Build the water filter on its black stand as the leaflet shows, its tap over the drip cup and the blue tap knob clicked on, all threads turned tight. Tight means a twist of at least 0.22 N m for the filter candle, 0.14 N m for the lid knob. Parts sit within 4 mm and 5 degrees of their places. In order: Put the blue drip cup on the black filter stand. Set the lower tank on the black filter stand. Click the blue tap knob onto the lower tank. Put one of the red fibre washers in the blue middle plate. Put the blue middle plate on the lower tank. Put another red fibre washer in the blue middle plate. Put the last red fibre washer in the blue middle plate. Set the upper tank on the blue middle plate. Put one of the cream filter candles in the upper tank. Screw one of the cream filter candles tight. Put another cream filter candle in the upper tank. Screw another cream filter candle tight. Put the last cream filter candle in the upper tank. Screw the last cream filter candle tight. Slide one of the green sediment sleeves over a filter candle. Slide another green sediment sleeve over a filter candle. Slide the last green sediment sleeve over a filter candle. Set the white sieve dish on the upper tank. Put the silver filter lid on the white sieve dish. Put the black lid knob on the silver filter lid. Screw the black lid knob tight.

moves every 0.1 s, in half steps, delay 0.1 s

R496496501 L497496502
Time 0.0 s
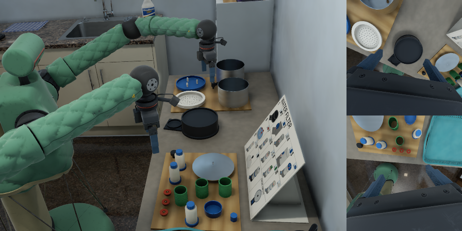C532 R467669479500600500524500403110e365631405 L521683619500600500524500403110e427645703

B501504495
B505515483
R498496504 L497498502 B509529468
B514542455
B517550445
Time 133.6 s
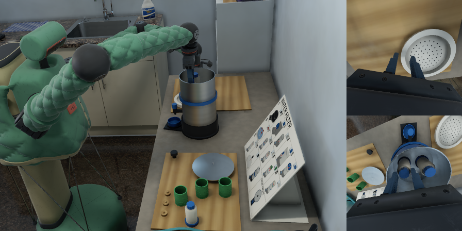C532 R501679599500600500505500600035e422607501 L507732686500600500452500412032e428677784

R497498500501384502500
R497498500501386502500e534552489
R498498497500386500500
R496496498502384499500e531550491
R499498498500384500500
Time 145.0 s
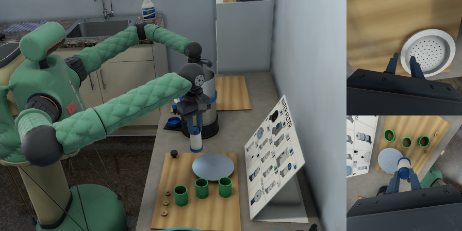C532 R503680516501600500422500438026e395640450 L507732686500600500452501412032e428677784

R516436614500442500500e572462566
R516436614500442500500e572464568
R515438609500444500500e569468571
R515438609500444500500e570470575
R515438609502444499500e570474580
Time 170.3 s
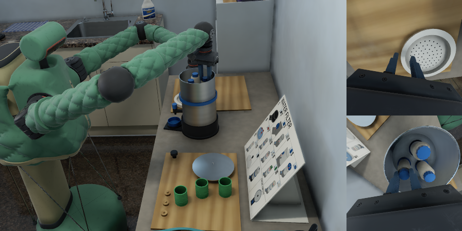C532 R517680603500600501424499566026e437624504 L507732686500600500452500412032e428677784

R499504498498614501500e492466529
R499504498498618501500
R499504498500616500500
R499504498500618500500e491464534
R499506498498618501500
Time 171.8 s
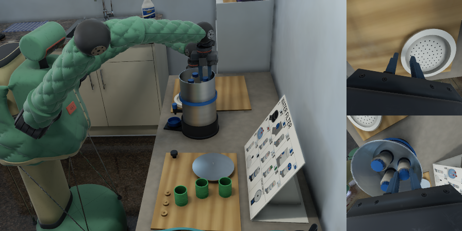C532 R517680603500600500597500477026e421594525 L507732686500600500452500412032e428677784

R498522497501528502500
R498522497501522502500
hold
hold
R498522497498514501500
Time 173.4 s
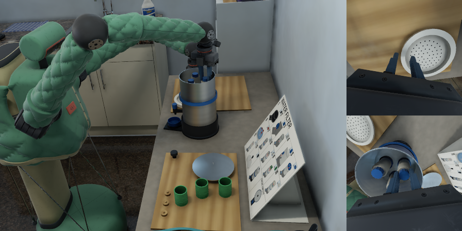C532 R517680603500600500585500448026e419591529 L507732686500600500452500412032e428677784

R495498496
hold
R493490498
R496468495
R497446490500496500500
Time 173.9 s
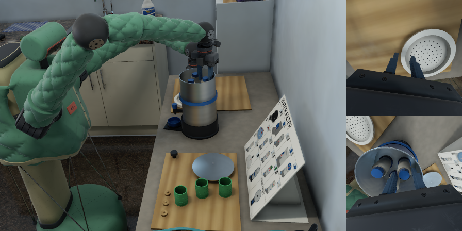C532 R517680603499600499585500448039e418590529 L507732686500600500452500412032e428677784

R494444472500478500500
R492454453500454500500
R492474436502440499500e522550416
R492492426500432500521e531574396
R492504423500430500500e527572407
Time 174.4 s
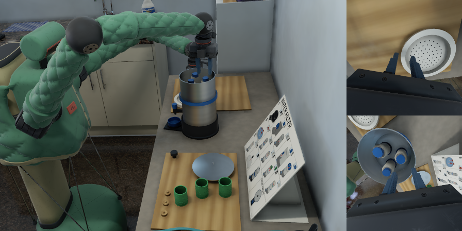C532 R516668592500600499598500481039e417597510 L507732686501600500452500412032e428677784

R491508429500430500500e516554428
R488510434500430500500e510548440
R488516434500428500500e508550441
R491524432500428500500
R492532433500430500500
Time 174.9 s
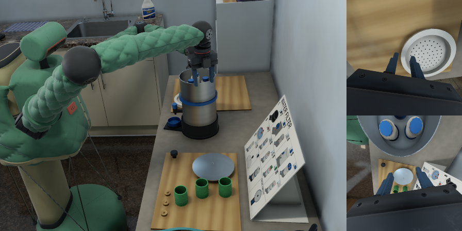C532 R514671575500600499591500540060e416606494 L507732686500600500452500412032e427677784

R492536433500430500500
R492536436500430500500
R490536437500430500500e502552453
R490538437500430500500e499550456
R490536440500430500500e499552458
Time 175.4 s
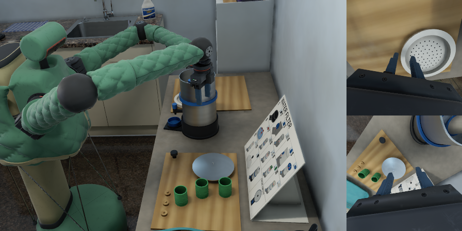C532 R512681557500600500547500588060e413620476 L507732686500600500452500412032e427677784

R492536436500430500500e497556457
R492536436500430500500e496554458
R490538437500430500500e494550462
R490536437500430500500e492550463
R490538434500428500500e491550464
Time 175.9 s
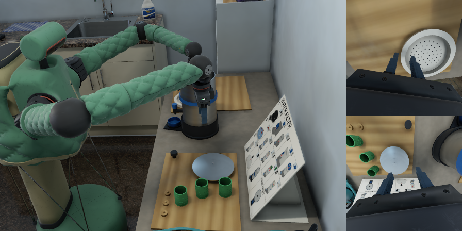C532 R510693539500600500477500597060e408635461 L507732686500600500452500412032e427677784

R492536436500428500500e490548467
R491538439500430500500e490548470
R491536439500430500500e488546471
R491536439499430498500e488542474
R490536437500428500500e486540475
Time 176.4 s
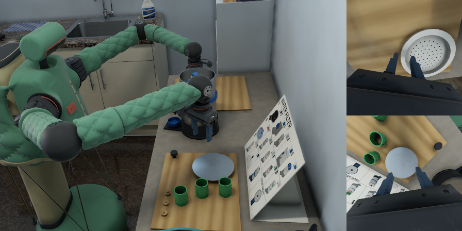C532 R508703524500600501426500567060e402645452 L507732686500600500452500412032e427677784

R490538437500428500500e487540477
R491536439500430500500e486538478
R491536439500430500500e487538480
R491536439500428500500e485536481
R491534439499430498500e488532484
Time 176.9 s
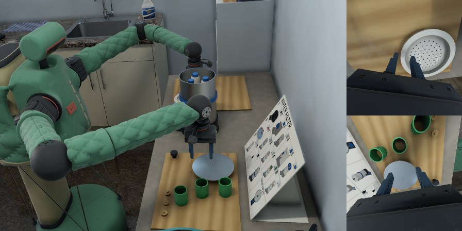C532 R506713507500600501400500506060e395655444 L507732686500600500452501412032e427677784

R492532443499436498500e489532486
R492526453500446500500e497524492
R494516469500464500500
R496508485500480500500
hold
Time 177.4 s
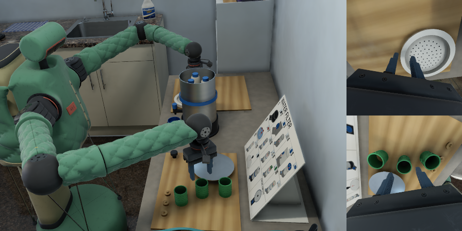C532 R505722493500600501411500454060e389662439 L507732686500600500452501412032e427677784

hold
hold
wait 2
R499496506
hold
hold
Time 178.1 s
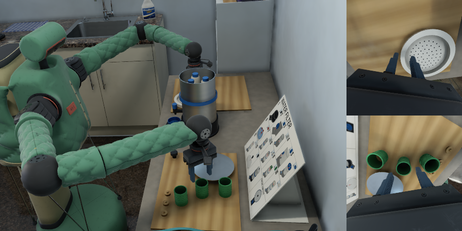C532 R505722493500600501412500452060e389662439 L507732686500600500452501412032e428677784

hold
R497514502499500498500
R497532502497500500500
R498538501
R500530503
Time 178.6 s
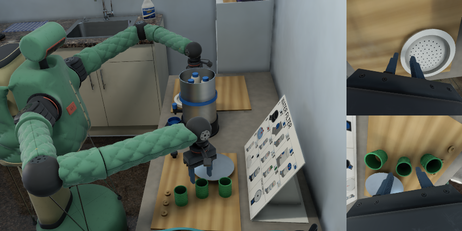C532 R505726493500600500412500452060e390664439 L507732686500600500452501412032e427677784

R498524501
R498520501
R497510502
hold
hold
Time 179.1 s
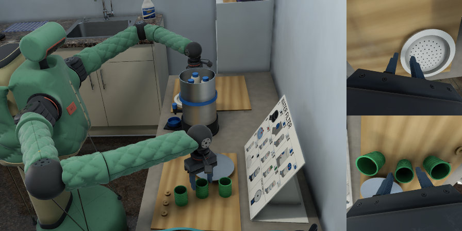C532 R505733493500600500412500452060e390666439 L507732686500600500452501412032e427677784

R498496501500500500483
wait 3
R497498500
hold
R497498500500500500493
R498498501500500500504
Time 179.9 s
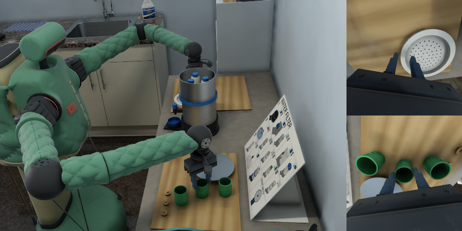C532 R505733493500600500412500452047e390666439 L507732686500600500452501412032e427677784

hold
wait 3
R498472507e516486511
R499444518e515472514
R499420548499504498500
R498412577499506498500
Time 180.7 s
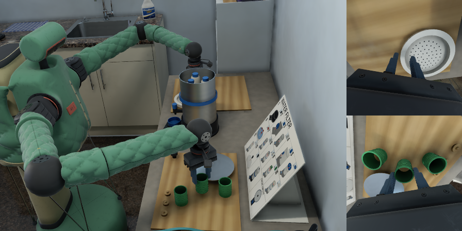C532 R505723498500600500411500453047e391661441 L507732686500600500452501412032e427677784

R499410591500506500500
R500414593501506502500e550454543
R500414593500506500500e549450545
R498412594500506500500e549450548
R497414595500506500500e551454551
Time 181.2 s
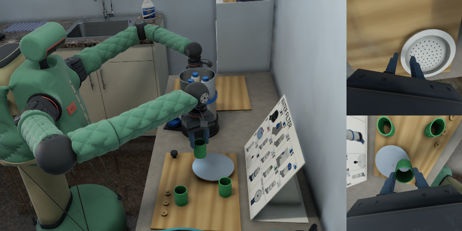C532 R505702520500600500409500458047e399651448 L507732686500600500452501412032e428677784

R498414597500506500500e552454556
R500414593500506500500e549452558
R500416593502506499500e547450562
R498414594502506499500e547450565
R497414592500506500500e546452568
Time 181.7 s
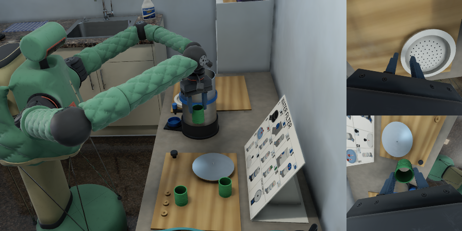C532 R506680546500600500407500464047e409637461 L507732686500600500452500412032e427677784

R497414592500506500500e546452573
R498416597500506500500e544452577
R499430601500506500500e544458582
R499442608502506499500e547462585
R499466614502506499500e549470588
